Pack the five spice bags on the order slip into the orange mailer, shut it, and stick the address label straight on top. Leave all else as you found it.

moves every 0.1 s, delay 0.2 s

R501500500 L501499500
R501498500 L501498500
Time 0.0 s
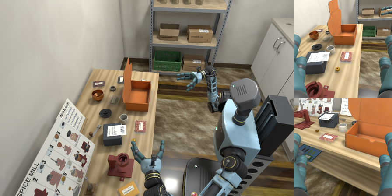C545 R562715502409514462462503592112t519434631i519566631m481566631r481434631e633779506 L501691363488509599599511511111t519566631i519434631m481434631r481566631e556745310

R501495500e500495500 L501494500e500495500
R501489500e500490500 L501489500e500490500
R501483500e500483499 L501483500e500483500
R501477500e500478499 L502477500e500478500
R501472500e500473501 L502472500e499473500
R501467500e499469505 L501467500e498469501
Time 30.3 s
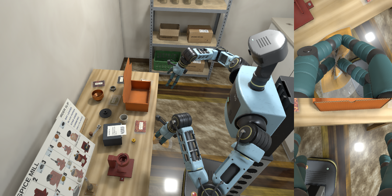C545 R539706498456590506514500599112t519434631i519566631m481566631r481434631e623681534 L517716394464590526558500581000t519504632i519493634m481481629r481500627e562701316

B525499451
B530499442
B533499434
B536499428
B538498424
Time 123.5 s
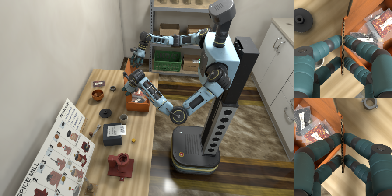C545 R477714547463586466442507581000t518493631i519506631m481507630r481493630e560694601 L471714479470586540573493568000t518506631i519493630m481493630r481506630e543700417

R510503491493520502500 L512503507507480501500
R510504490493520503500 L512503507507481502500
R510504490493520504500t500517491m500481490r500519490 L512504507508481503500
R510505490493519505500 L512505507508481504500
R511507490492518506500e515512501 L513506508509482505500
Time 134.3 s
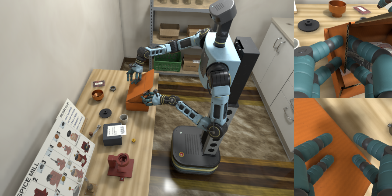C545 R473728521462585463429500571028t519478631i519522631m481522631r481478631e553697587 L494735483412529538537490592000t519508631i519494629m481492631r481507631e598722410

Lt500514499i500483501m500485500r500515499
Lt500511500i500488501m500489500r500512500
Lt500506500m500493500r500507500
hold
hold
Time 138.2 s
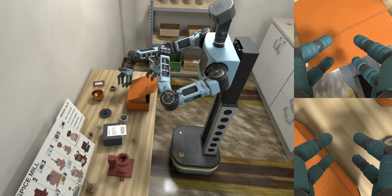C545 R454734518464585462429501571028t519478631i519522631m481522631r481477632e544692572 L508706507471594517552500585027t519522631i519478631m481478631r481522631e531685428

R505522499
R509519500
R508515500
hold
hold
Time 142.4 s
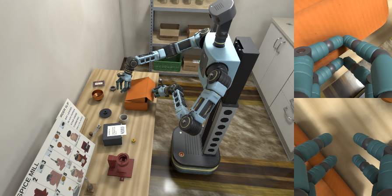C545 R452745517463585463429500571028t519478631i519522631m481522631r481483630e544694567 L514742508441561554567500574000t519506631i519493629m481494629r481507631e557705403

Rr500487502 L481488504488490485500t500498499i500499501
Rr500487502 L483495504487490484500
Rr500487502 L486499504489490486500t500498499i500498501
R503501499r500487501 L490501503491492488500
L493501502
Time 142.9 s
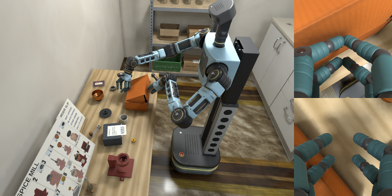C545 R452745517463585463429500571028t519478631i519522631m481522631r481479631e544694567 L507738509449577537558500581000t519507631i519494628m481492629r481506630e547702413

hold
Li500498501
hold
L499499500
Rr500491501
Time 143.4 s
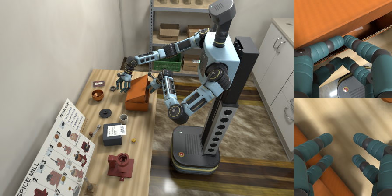C545 R452745517463585463429500571028t519478631i519522631m481522631r481476631e544694567 L505739510453583530554500584000t519507631i519494628m481492629r481506630e543702419

hold
Rr500492501 Lm500503499r500496498
hold
Rr500493501 Lr500496499
hold
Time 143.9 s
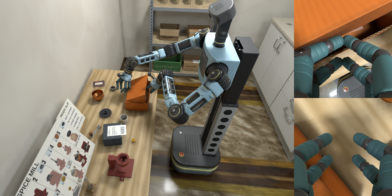C545 R452745517463585463429500571028t519478631i519522631m481522631r481476631e544694567 L505739510453583529554500584000t519507631i519494628m481492629r481506630e543702419

hold
Rr500493501
Rr500494501
R504500500 Lt500499499i500498501
R508495500 Lt500503500i500495502m500499500r500501499
R513488502r500494501 Lt500509500i500490502m500494501r500508500
R521481504 Lt500512501i500487503m500491502r500511501
R527477505r500495501e511506531 Lt500509501m500492501r500510501
R533476507 Lt500504501i500488504
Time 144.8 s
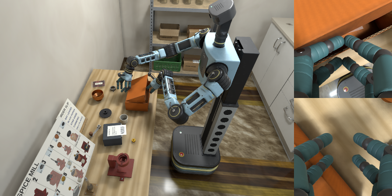C545 R454744517462585463430500571028t519478631i519522631m481522631r481477631e545695569 L505739510453583530554500584000t519510630i519494628m481491630r481507630e543702419

R537477508r500495501 Li500489504m500498500r500502500
R539478508r500496501 Lt500499500
R538480508 Lt500498500i500493503m500501500
R532483507500500499500
R526488505r500497500 Lr500499500
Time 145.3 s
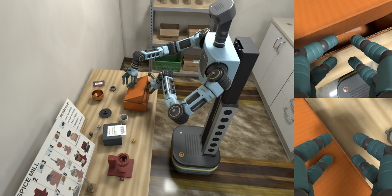C545 R466734520462585463430499571028t519478631i519522631m481522631r481476632e550698582 L505739510453583529554500584016t519518632i519485630m481484631r481516631e543702419

R518495503r500498500
R513502501 L501499500i500496502
R510507499r500498500 L508499499t500499500i500498502e499498499
R509511499 L517498497e501499496
R509513499r500496501 L526497493i500499501e504500492
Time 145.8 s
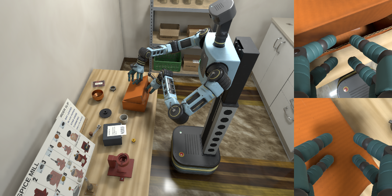C545 R475730522462585463430500571028t519478631i519522631m481522631r481478631e555699589 L505739510454584529554500584017t519516632i519483632m481484631r481516631e543702419

R509514500 L530495487i500499500
R508515500 L527493477i500501499
R506516499 L519492468i500502498
R505516499 L512492467i500503498
R504515499 L507493472
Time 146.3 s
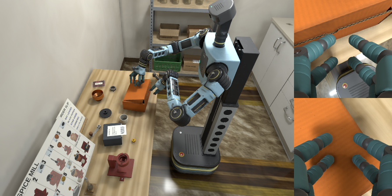C545 R478735522462585463430500571028t519478631i519522631m481522631r481478631e557701590 L514738506453583530554500584016t519515632i519482633m481484631r481515631e545702415

R503512500r500496501 L504495482
R502509500
Rr500499501
Rr500502500
Rr500503499
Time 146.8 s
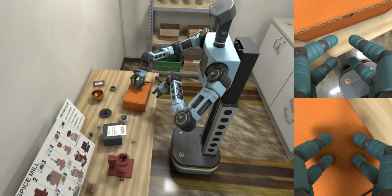C545 R479739521462585463430499571028t519478631i519522631m481522631r481475632e559703590 L517735496454583530554500584014t519515632i519485631m481484631r481515631e550699405

Rm500499500r500503499
Rr500504499
Rr500502500
hold
R501504502499500499500t500507500i500493500m500494501r500507500 L500500499t500507500i500493500m500494500r500507500
R500501507498499500500t500511500i500489500m500489501r500511500 L498501495498501501500t500513500i500487500m500487500r500513500
R499496514496497502500t500507500 L494502488495502503500m500488500
R498488525493494504500t500505500i500495500m500495500r500505500 L489503480491504505500e500488489
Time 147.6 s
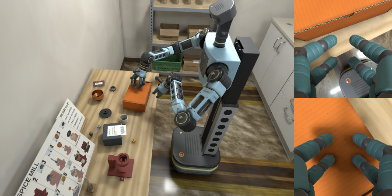C545 R479740522462585463429499571022t519481631i519519631m481521631r481480631e559703590 L517736496454584529554500584019t519518632i519483631m481482631r481518631e550699405

R496479534491492507500t500501500m500498500 L484504471488506507500
R495473540490491508500t500505499i500494498m500494498r500506498e516489530 L481505464485508509500
R495473539490491508500t500508497i500488495m500488495r500512495e515488527 L478506459483509511500
R496478532492492507500t500502499i500496499m500496499r500504499 L477507456481509511500
R496484524494494505500t500498501i500503501m500501501r500497501 L475507455480509511500
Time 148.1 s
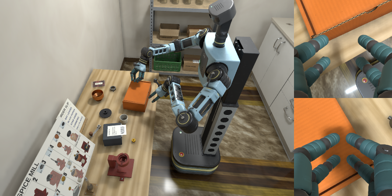C545 R477733533460578452423500564005t519489631i519510630m481512631r481489630e564701598 L511737486448583521559517579039t519528632i519472631m481472631r481528631e551695400

R498491514 L475507455480509511500
R499495506 L476507455481509512500
Ri500502501 L477507456481509512500
L477507456481509512500
Rm500501500 L477507456481509511500e512487486
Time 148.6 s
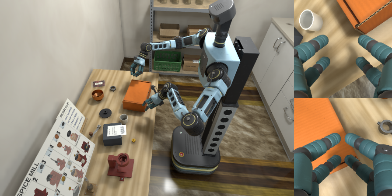C545 R476728540459572444419500559005t519489631i519510630m481510631r481489630e567699604 L500740467437578507563546562040t519528632i519472631m481472631r481528631e556688392

L477507456481509511500e511487488
L476507456481509512500
L476507455481509512500
L476508455481510512500
L476507455481509511500
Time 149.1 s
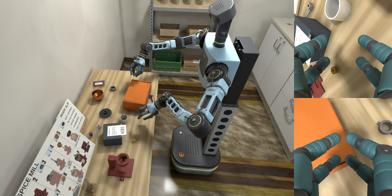C545 R476728540459572444419500559006t519489631i519511631m481511631r481489631e567699604 L490743449426567496561570538040t519528632i519472631m481472631r481528631e561683386

L478507458482509510500
L481506463484507509500
L486505471488506507500
L490503479491504505500
L495501488495502503500
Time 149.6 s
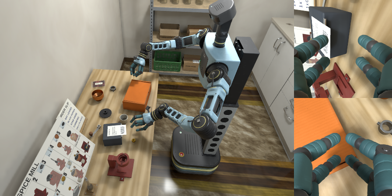C545 R476728540459572444419500559006t519489631i519511631m481511631r481489631e567699604 L480746432416554491553584512040t519528632i519472631m481472631r481528631e566681382

hold
hold
hold
L500500500t500498500i500501500m500501500r500498500
L494500500t500494500i500505500m500505500r500494500
L487501500
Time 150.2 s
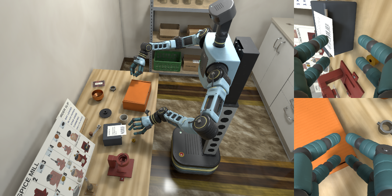C545 R476728540459572444419500559006t519489631i519511631m481511631r481489631e567699604 L478746428414550490550586506040t519528632i519472631m481472631r481528631e567680382

L479500500t500494500i500505500m500505500r500494500
L474500499t500494500i500505500m500505500r500494500e485502508
L475499499t500494500i500505500m500505500r500494500e486502508
L479499498t500494500i500505500m500505500r500494500
L487499499t500494500i500505500m500505500r500494500
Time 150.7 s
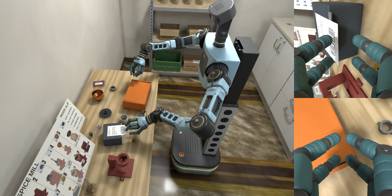C545 R476728540459572444419500559006t519489631i519511631m481511631r481489631e567699604 L471747427414550490550586506025t519520632i519478631m481478631r481521631e564682383

Lt500494500i500505500m500505500r500494500
Lt500494500i500505500m500505500r500494500
Lt500494500i500505500m500505500r500494500
Lt500494500i500505500m500505500r500494500
Lt500494499i500505500m500505500r500494499
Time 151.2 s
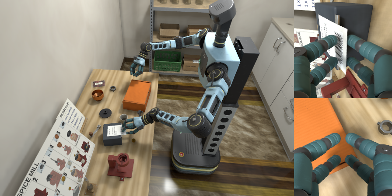C545 R476728540459572444419500559006t519489631i519511631m481511631r481489631e567698604 L467747427414550490550586506009t519511632i519485631m481485631r481512631e561682385

Li500505500m500505500r500494499
Li500505500m500505500r500496500
Li500502499m500502499r500498499
Lt500495498i500506497m500506497r500495497
Lr500494497
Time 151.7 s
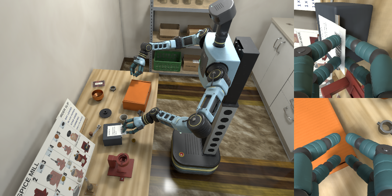C545 R476728540459572444419500559006t519489631i519511631m481511631r481489631e567698604 L467747427414550490550586506000t519506631i519490632m481490632r481506631e561682385

Lr500495498
hold
L502499500
L505495500
L509490501
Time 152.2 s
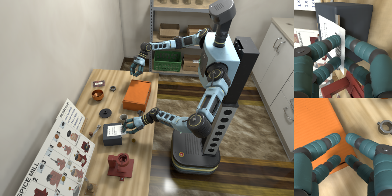C545 R476728540459572444419500559006t519489631i519511631m481511631r481489631e567698604 L466747427414550490550586506000t519504631i519490631m481490631r481505630e561682385

L514483501
L518476502
L518469502
L517464502
L516462502
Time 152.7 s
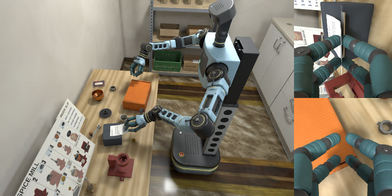C545 R476728540459572444419500559006t519489631i519511631m481511631r481489631e567698604 L471741427414550490550586506000t519503631i519490631m481491630r481504630e564680383

L516463502
L514469502
L511476502
L507486501
L503493501
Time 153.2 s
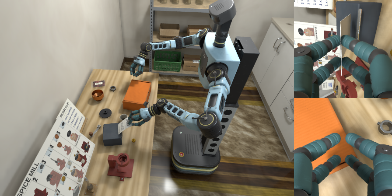C545 R476728540459572444419500559006t519489631i519511631m481511631r481489631e567698604 L477727428414551490550586506000t519503631i519490631m481491630r481504630e570673379

hold
hold
hold
L502499507500501501500
L503498516500502501500
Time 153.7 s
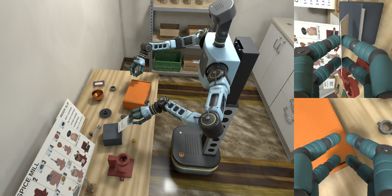C545 R476728540459572444419500559006t519489631i519511631m481511631r481489631e567698604 L478725428414550490550586506000t519503631i519490631m481491630r481504630e571672378

L504498529500503500500
L505497540500504500500
L506497553500506500500e471515517
L507497562500507500500
L508497567500508500500
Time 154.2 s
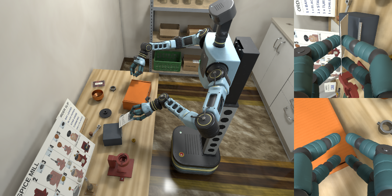C545 R476728540459572444419500559006t519489631i519511631m481511631r481489631e567698604 L479725438414550493550586504000t519503631i519490631m481491630r481504630e567674380

L508497568500507500500
L508496569500508500500
L508496569500508500500e464520540
L509496569500508500500e465517543
L509496569500508500500e467515546
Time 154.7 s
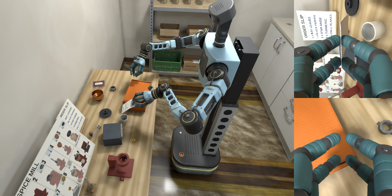C545 R476728540459572444419500559006t519489631i519511631m481511631r481489631e567699604 L481724465414550502550586499000t519503631i519490631m481491630r481504630e553683391

L509496569500508500500e470514549
L508496568501508500500e474513551
L508496566501507500500e477511550
L508497561501507500500e482509548
L508500551500506500500e487507541
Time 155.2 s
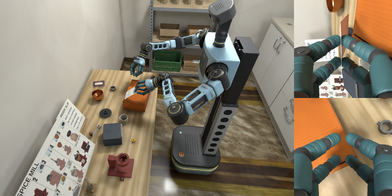C545 R476728540459572444419500559006t519489631i519511631m481511631r481489631e567698604 L484722493414550511550586493000t519503631i519490631m481491630r481504630e540689409

R501499498 L509505539500505500500
R501500491500499501500 L511514523
R500501482500498501500 L514522510
R498503467499497501500 L515526502
R496504454498496501500 L514526498
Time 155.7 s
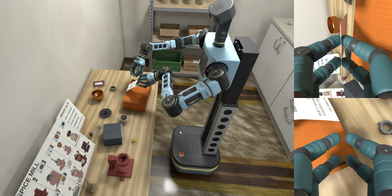C545 R476728539459572444419500558006t519489631i519511631m481511631r481489631e567699604 L487725511415551516550586490000t519503631i519490631m481491630r481504630e535693425

R495506444498495501500 L513524497
R495507442498495501500 L512521496e505507498
R496510450499496501500 L511518497t500498499i500507497
R498513462499497501500 L510516497
R500517477 L508511498
